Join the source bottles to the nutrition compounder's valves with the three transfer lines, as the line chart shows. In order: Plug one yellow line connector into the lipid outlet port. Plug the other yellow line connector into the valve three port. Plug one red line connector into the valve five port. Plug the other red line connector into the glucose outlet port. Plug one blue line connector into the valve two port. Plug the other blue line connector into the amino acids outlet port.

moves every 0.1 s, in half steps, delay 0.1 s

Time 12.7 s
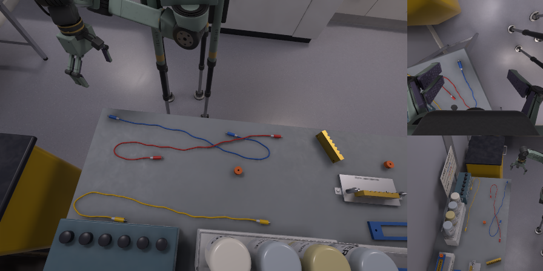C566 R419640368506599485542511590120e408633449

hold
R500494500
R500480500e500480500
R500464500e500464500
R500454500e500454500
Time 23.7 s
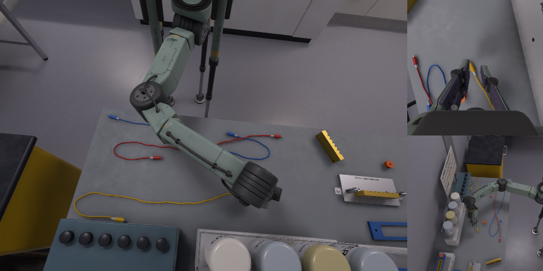C566 R557654274543590509472522407023e471626330

R502500499497490495500
hold
hold
R500500500
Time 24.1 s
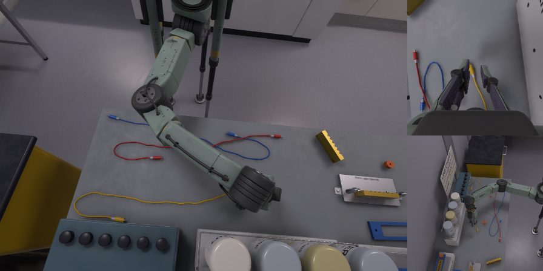C566 R558654273547588510482521404023e471628330

R501502502498500501500
R499508507498490501500
R497514512496478502500
R496520515495470503500
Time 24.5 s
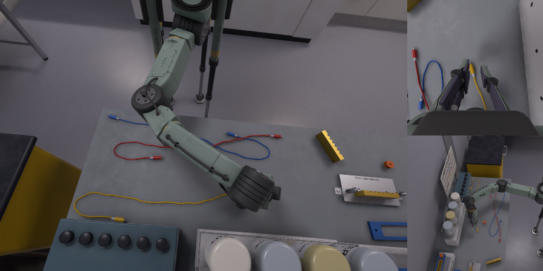C566 R558655274546588512486520403023e471629330

R497524517495468503500
R497526517497470504500
R498528514497474504500e504504500
R498532510496482502500
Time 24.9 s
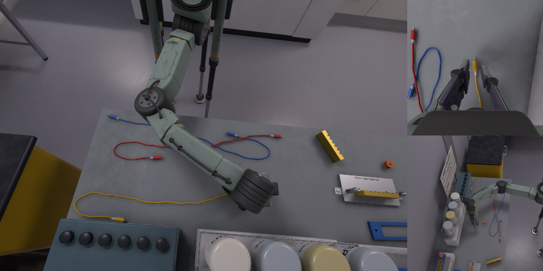C566 R557660278541590518507517402023e473631330

R499536507498490501500
R499536503
R500528500
R500520500
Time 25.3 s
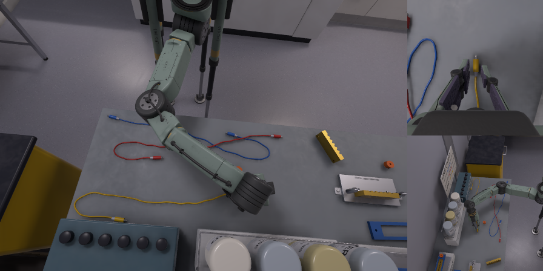C566 R557667279539590520513516402023e473634330

R500514500
hold
hold
R500504500500500500477
hold
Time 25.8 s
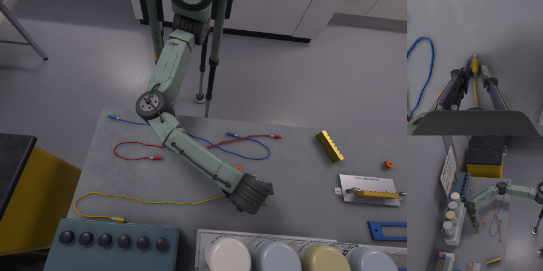C566 R557669279539590520513516402023e472635330

hold
hold
hold
hold
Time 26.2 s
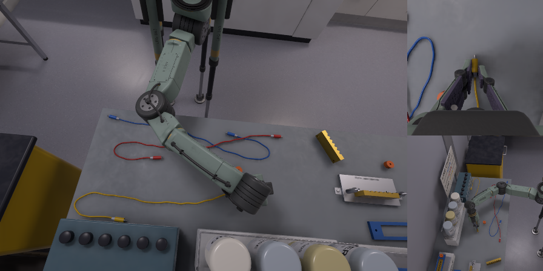C566 R557669279539590520513516402012e472636330

R501504497
hold
R501494497
R501476497
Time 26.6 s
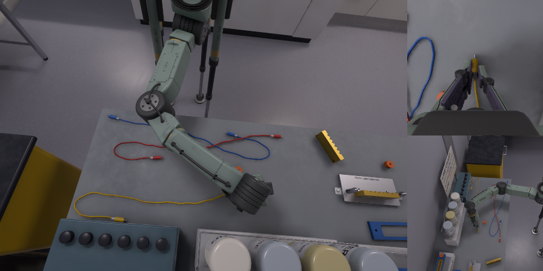C566 R557669279539590520513516402011e472635330

R499452498497502499500
R497432499496506500500e491460500
R492416497493514499500e484450503
R484408494488524499500e469452510
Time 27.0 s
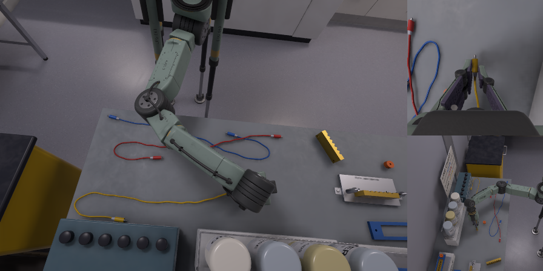C566 R557661279540590517511514402011e472631330

R478408490482536495500e449462519
R473420489479546492500e437468525
R465434486477552489500e425478533
R461450483477558484500e422490537
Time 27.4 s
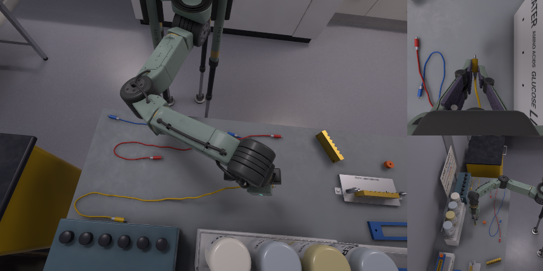C566 R553643277543590497487502401011e463622334

R459468484480558481500e426500539
R459478484483560477500e429504542
R455488484489562476500
R452496483498562477500
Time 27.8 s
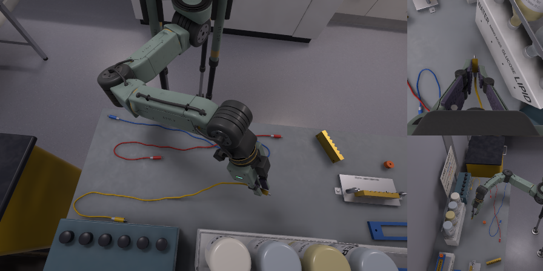C566 R544634274546581464447492415011e447621342

R449504482505562478500
R448512484514560482500
R448520484521560488500e491482509
R453528485526560494500
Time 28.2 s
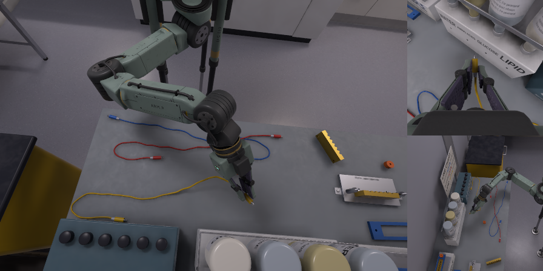C566 R534635270538576447415505447011e440623347

R455538484529558500500
R460548486529552504500
R466556485525542506500
R474560483518532505500
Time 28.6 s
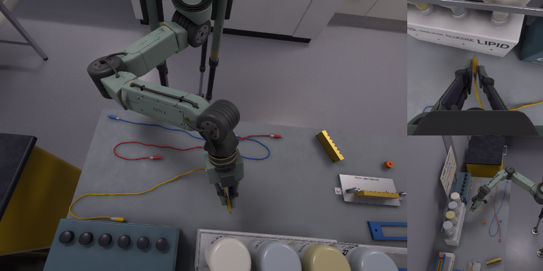C566 R524642267518585451402513487011e443618345

R482558480511522504500e515508489
R490548478506514504500
R495534480
R496522482
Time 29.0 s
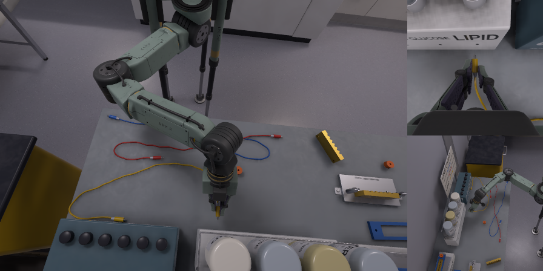C566 R520653263507590457401511505011e446620343

R498508486500500500500
R499502489
R501502493
hold
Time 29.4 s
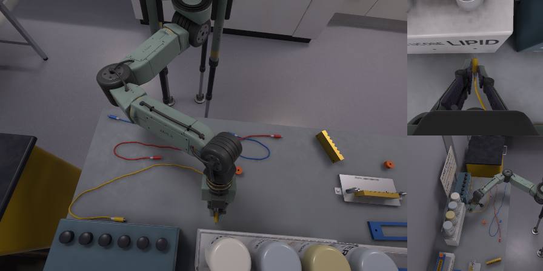C566 R519657260506591458401510507011e448621341

hold
hold
R499500494500502500500
R497500488502504499500
R499500487
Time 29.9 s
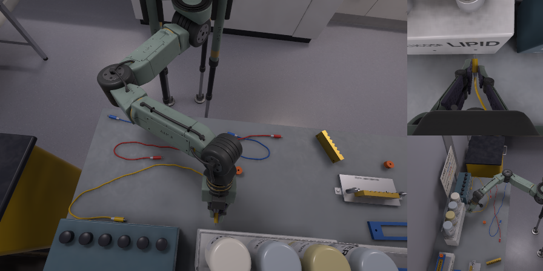C566 R519657259506591458401510507011e448622341

R499498489
R499500489
R499500487
R500500487
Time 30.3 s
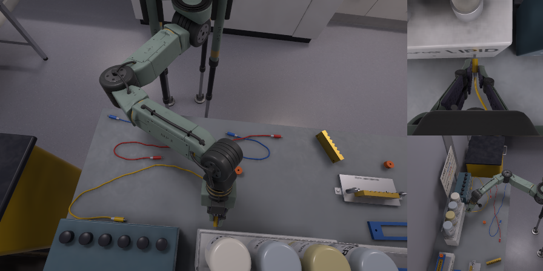C566 R519657257506591459401510509011e450622340

R501500484
R500502480
R500502480
R499502483
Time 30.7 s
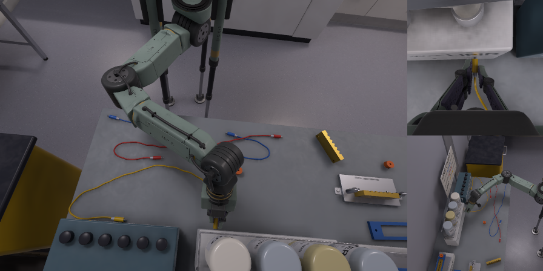C566 R519657255505592460401510509011e451622339

R499500489
R500500496
R500500500e490494507
R501500502
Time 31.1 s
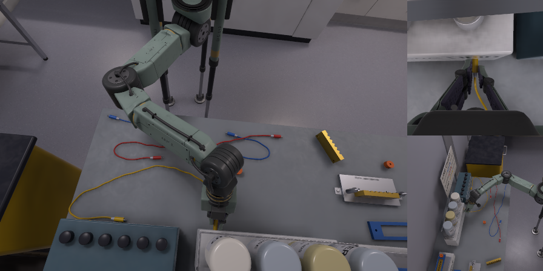C566 R519657254505592460401510509011e452622339

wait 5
R501498502
hold
hold
R501498502500500500511
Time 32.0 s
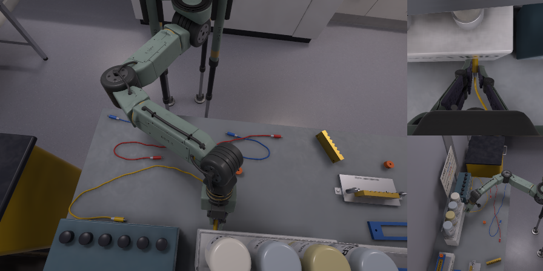C566 R519657254506591459401510509011e451621340

hold
hold
hold
hold
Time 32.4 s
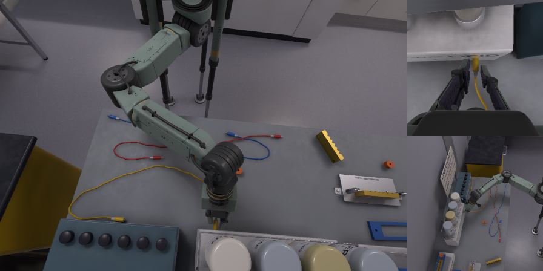C566 R519657255506591459401510509023e451621340

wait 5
R499502498
hold
hold
hold
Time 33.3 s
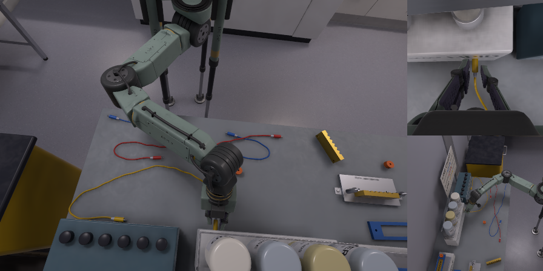C566 R519657254506591459401510509023e451621340

R495486509
R490470516498500501500
R474456521494496501500
R456452525492494502500
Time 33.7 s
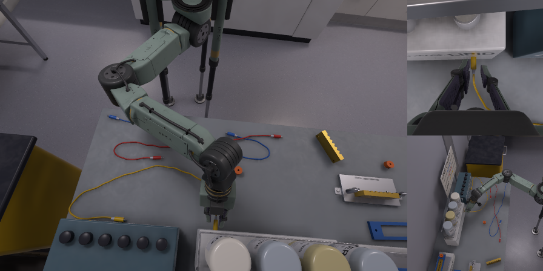C566 R518653256505590458401510508023e449620340

R426456526488492503500e436486548
R407464524485488505500e423494562
R386474520484484508500e416508575
R374484519484482508500e416522584
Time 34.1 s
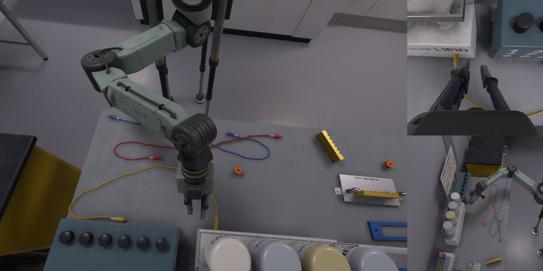C566 R502645262506586449400507500023e437618350

R368492515486484507500e425530584
R367498514487484506500e433534587
R369504513492482506500e445532581
R371508512496482506500e458530571
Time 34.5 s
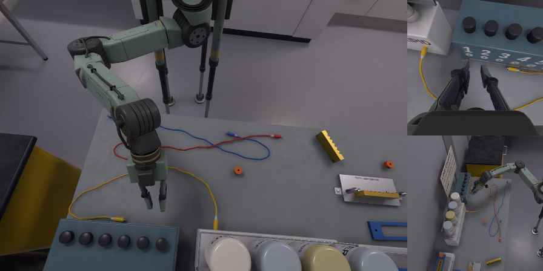C566 R474643265509581442401502487023e421623368

R371508512498482505500e467530562
R369512513500482504500e474526552
R372516514504482503500e482522542
R380518512505482502500e490518525
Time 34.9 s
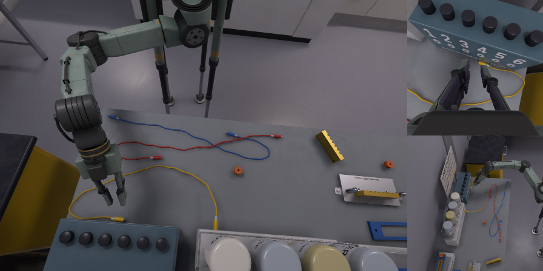C566 R450645268513580442403498475023e413630382

R394518510505482502500e494512516
R413522508507486501500e499508503
R434520505505490502500e500500500
R453522502504492500500
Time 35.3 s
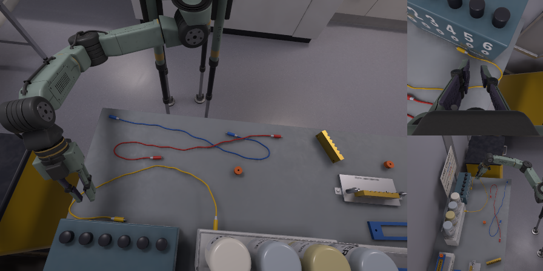C566 R428649270520583447407499463023e412633386

R472520502
R487518500
R495510498501500502500
hold
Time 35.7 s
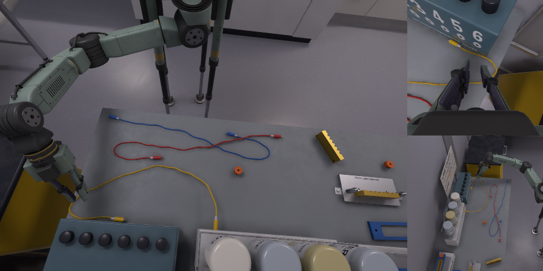C566 R421653271522584450408500460023e412634386

hold
hold
R493518503
R487536506
R486550504
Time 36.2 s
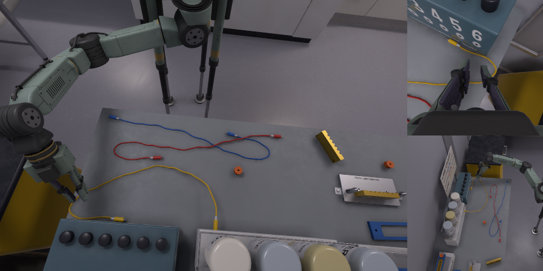C566 R420654271522584450408500460023e412635386

R491552500
R495546498e501522506
R499536498e500514504
R500522500e500508504
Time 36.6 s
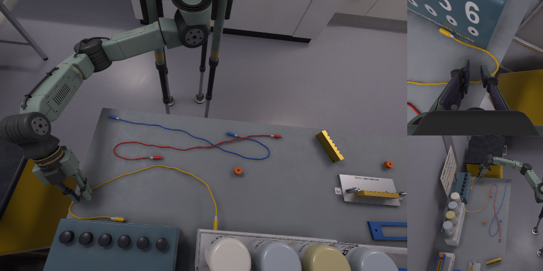C566 R418665271522584450408500460023e412641387

R500516500
R500506504500498500500
R500502513
R496500524500496500500
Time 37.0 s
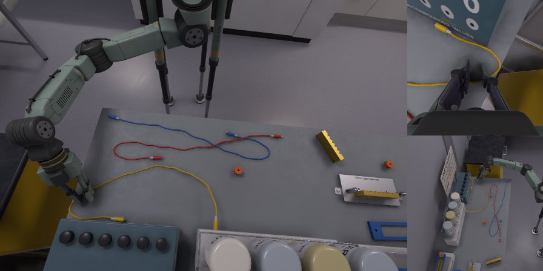C566 R418668271522584450409500459023e412642388

R495500531500494500500
R492500539500494500500
R491500546500492500500
R490500553500492500500e490508544
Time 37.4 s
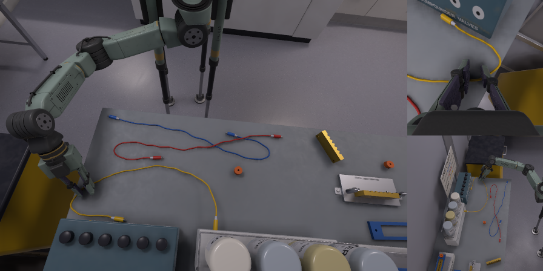C566 R417668277524584451410500456023e411644393

R489500556502490499500e491506546
R492500553502490499500e493504541
R492500548500492500500
R495500540500494500500
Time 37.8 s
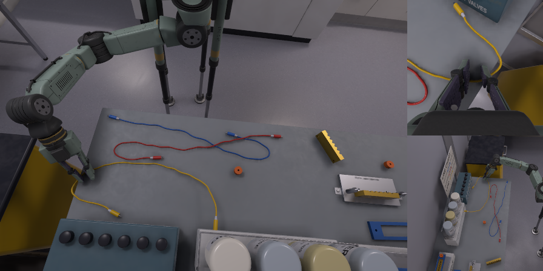C566 R415668289527584453413500451023e409646403

R495498531502494499500
R498486514502494499500
R502472499503494501500
R511462486506488504500
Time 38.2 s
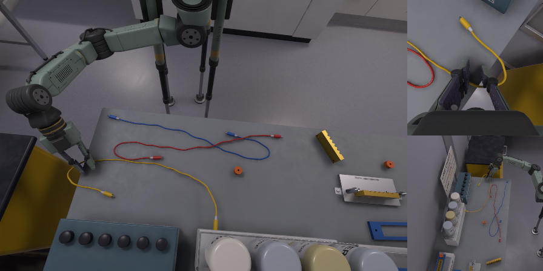C566 R414667295529584454415500447023e408647408

R521458475511478504500
R533462462515466504500
R538468454517458503500e522436397
R545474446519450502500
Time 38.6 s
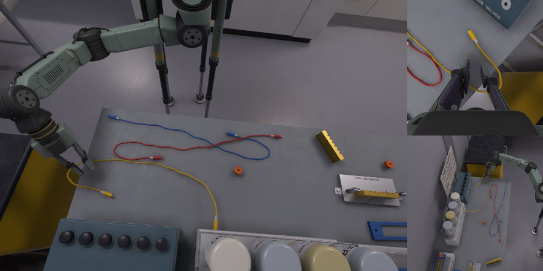C566 R418659291533587464424502435023e409638396

R548482442518448500500
R547490445516450497500
R542494449515456495500
R532498461511464495500
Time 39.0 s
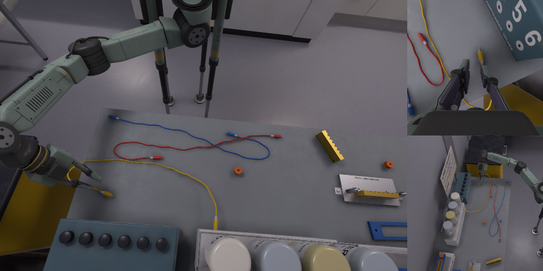C566 R426655280541590487449511415023e420627369

R526500470506472495500
R515502480505482496500
R511500486504488498500
R506500493
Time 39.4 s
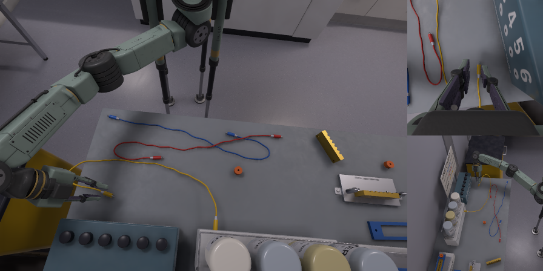C566 R433654272547588505473520406023e435621351

R503500496
R499500498500500500500
hold
hold
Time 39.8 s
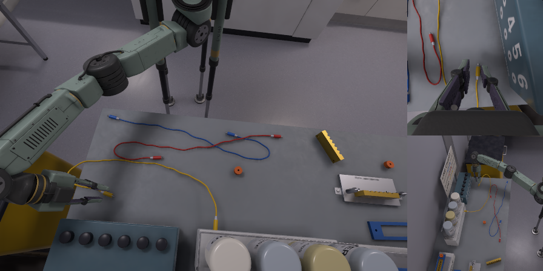C566 R434654271547588507476521405023e438619348

R494512505500504500500
R487526510500508500500
R483538510500510500500
R486542509500508500500
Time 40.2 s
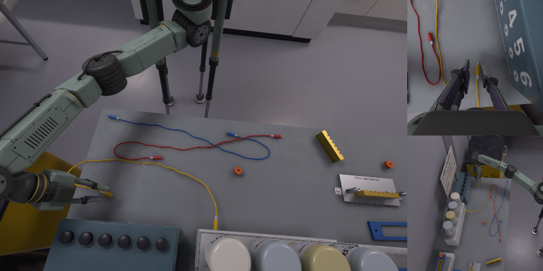C566 R432657272547588506473521406023e436622351

R492544506500506500500
R496540502
R498532501
R500524500e494506505
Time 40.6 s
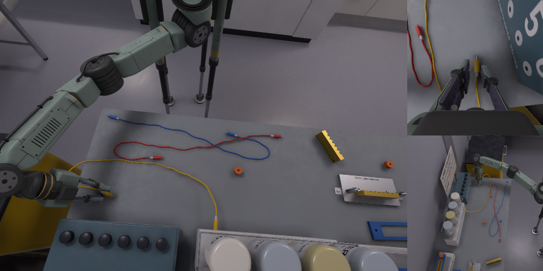C566 R430666273547588504469521407023e431628355

R500516500
R500510500
R500506500
hold
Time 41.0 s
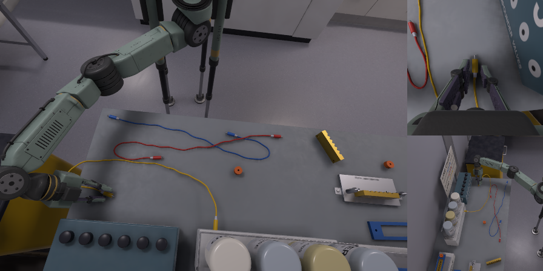C566 R430669273547588504469521407023e431629355

hold
R500504500500500500478
hold
hold
hold
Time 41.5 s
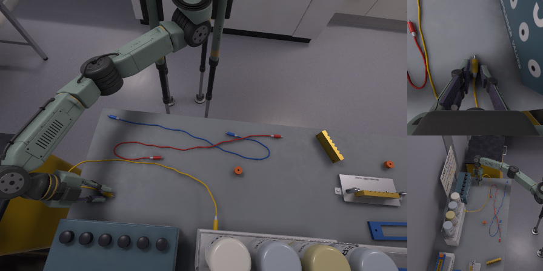C566 R430669273547588504469520407019e430629356

hold
hold
hold
hold
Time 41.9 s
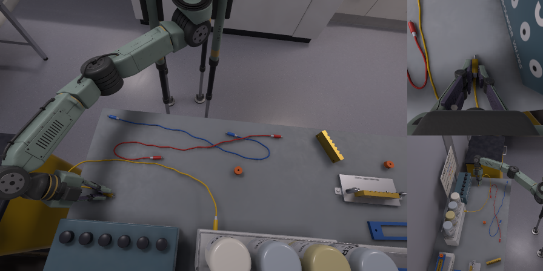C566 R430669274547588504469521407012e430629355

R499492498498502501500
R496472495495504504500
R494448496493508510500
R494428496491510513500
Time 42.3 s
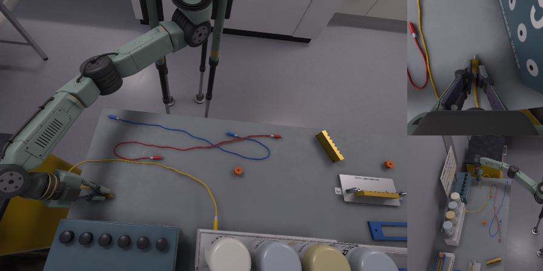C566 R430667273546589502468519407012e430628356

R493410499489512514500e480454532
R492394502485514516500
R492378506483518519500
R494370511480520518500e477438546
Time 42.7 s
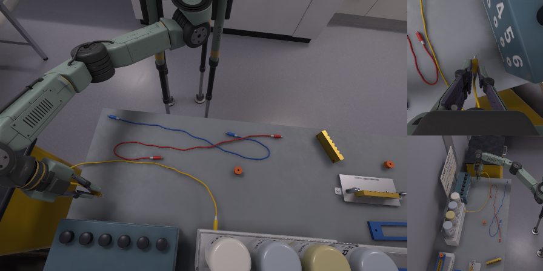C566 R429649273536593491458508409012e425620362

R496372520480520518500e480436551
R500372529480520518500e482436557
R504374538480518518500e485440558
R509378547480518518500e487444561
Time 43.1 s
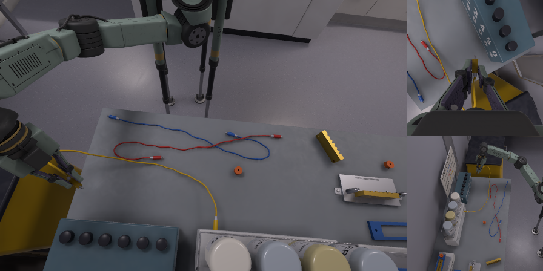C566 R428622277520594473445488417012e421606373

R514386558479518516500e488448568
R520388570479518516500e489450576
R525398581478518515500e490454582
R531408589480518514500e490468578
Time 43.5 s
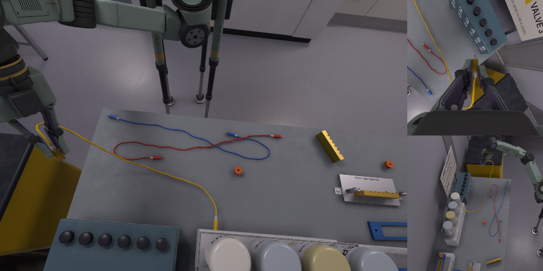C566 R431597289503590457438468429012e418595387

R537424598481518511500e488486568
R543438606480518509500e489494565
R552462606483522506500e490496569
R566490604482528500500e495496569
